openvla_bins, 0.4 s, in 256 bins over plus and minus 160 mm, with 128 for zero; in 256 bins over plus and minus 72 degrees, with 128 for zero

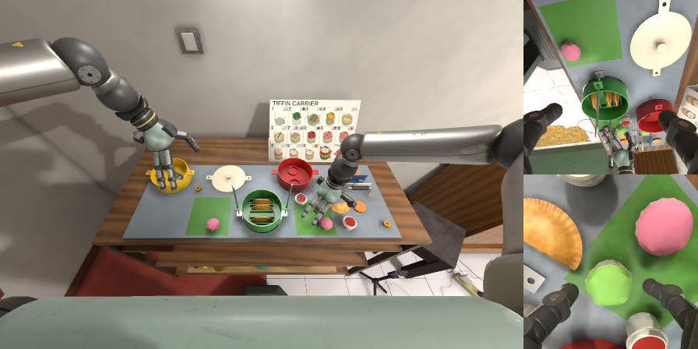R 251 122 730, -1 62 78, -71 55 -44, 63, tips 0 -41 145, 23 98 133, 0 40 147, -23 102 129. L -235 -42 563, 37 60 71, 24 -80 54, 95, tips 0 57 145, 23 -102 130, 0 -56 146, -23 -102 129. Base. Head 0 52. Camera 702, 0 -61 -79

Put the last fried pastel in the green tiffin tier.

128 131 132 128 128 128 129 128 128 128 128 128 128 128 128 128 128 128 128 128 128 128 128 128 128 194 128 128 128 128 128 128 128 128 128 128 128 128 128 128 128 128 128
